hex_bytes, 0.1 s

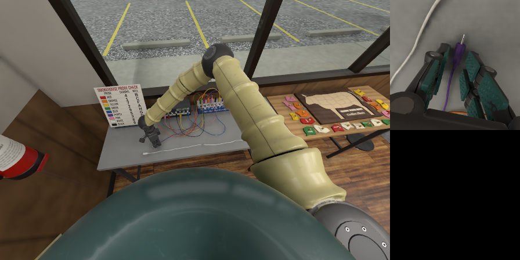R -272 803 446, 0 100 0, -52 0 85, 27. Base. Head -6 55. Camera 826, 0 82 57, 100 0 0

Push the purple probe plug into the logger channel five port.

80480381B800800800C33800800800800800
